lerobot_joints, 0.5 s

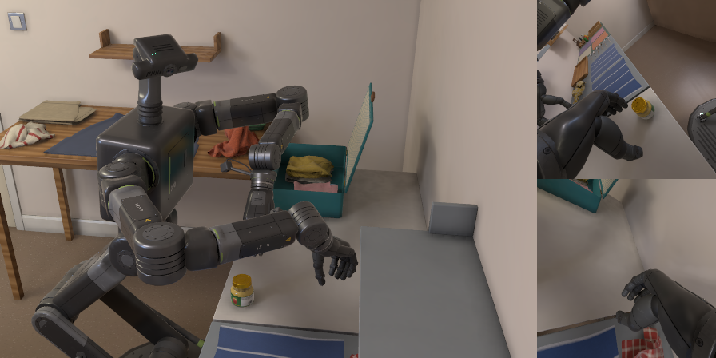R joints 97 55 -92 93 107 -55 -26, 534 -213 151, 0 1 -100, 51 86 1, 28, tips 15 25 124, 21 68 125, 4 69 125, -13 69 122, -27 71 109. L joints 104 20 -99 118 85 -45 16, 321 -88 143, 0 1 -100, -7 100 1, 80, tips 15 1 124, 21 -94 125, 4 -94 125, -13 -95 122, -28 -96 107. Torso joints 244. Base. Camera 644 -1337 951, -20 88 -44, 98 22 0
{"right_j1.pos": 96.9, "right_j2.pos": 54.9, "right_j3.pos": -91.7, "right_j4.pos": 92.5, "right_j5.pos": 107.0, "right_j6.pos": -55.5, "right_j7.pos": -26.3, "right_grip.pos": 29, "right_thumb_x.pos": 15.0, "right_thumb_y.pos": 25.1, "right_thumb_z.pos": 124.5, "right_index_x.pos": 21.1, "right_index_y.pos": 68.3, "right_index_z.pos": 125.0, "right_middle_x.pos": 3.8, "right_middle_y.pos": 68.5, "right_middle_z.pos": 125.0, "right_ring_x.pos": -12.7, "right_ring_y.pos": 68.7, "right_ring_z.pos": 121.6, "right_little_x.pos": -27.4, "right_little_y.pos": 70.5, "right_little_z.pos": 109.0, "left_j1.pos": 103.7, "left_j2.pos": 19.8, "left_j3.pos": -99.0, "left_j4.pos": 118.3, "left_j5.pos": 85.2, "left_j6.pos": -45.2, "left_j7.pos": 15.7, "left_grip.pos": 83, "left_thumb_x.pos": 15.0, "left_thumb_y.pos": 0.7, "left_thumb_z.pos": 124.1, "left_index_x.pos": 21.2, "left_index_y.pos": -94.1, "left_index_z.pos": 125.4, "left_middle_x.pos": 3.8, "left_middle_y.pos": -94.2, "left_middle_z.pos": 125.1, "left_ring_x.pos": -12.7, "left_ring_y.pos": -94.9, "left_ring_z.pos": 121.9, "left_little_x.pos": -27.8, "left_little_y.pos": -95.8, "left_little_z.pos": 106.7, "t1.pos": 243.6, "forward.pos": 0.0, "left.pos": 0.0, "turn_left.pos": 0.0}

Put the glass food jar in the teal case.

{"right_j1.pos": 96.8, "right_j2.pos": 54.8, "right_j3.pos": -91.8, "right_j4.pos": 92.5, "right_j5.pos": 107.0, "right_j6.pos": -55.4, "right_j7.pos": -26.2, "right_grip.pos": 30, "right_thumb_x.pos": 14.8, "right_thumb_y.pos": 25.0, "right_thumb_z.pos": 124.4, "right_index_x.pos": 20.7, "right_index_y.pos": 69.2, "right_index_z.pos": 124.8, "right_middle_x.pos": 3.8, "right_middle_y.pos": 68.6, "right_middle_z.pos": 125.0, "right_ring_x.pos": -13.1, "right_ring_y.pos": 68.3, "right_ring_z.pos": 121.5, "right_little_x.pos": -27.7, "right_little_y.pos": 70.2, "right_little_z.pos": 109.1, "left_j1.pos": 102.8, "left_j2.pos": 14.0, "left_j3.pos": -99.0, "left_j4.pos": 115.5, "left_j5.pos": 81.8, "left_j6.pos": -45.1, "left_j7.pos": 20.3, "left_grip.pos": 83, "left_thumb_x.pos": 15.1, "left_thumb_y.pos": 1.2, "left_thumb_z.pos": 124.1, "left_index_x.pos": 21.1, "left_index_y.pos": -94.3, "left_index_z.pos": 125.4, "left_middle_x.pos": 3.8, "left_middle_y.pos": -94.4, "left_middle_z.pos": 125.1, "left_ring_x.pos": -12.6, "left_ring_y.pos": -95.1, "left_ring_z.pos": 121.9, "left_little_x.pos": -27.6, "left_little_y.pos": -96.1, "left_little_z.pos": 106.5, "t1.pos": 244.3, "forward.pos": -0.1, "left.pos": -0.1, "turn_left.pos": 0.0}
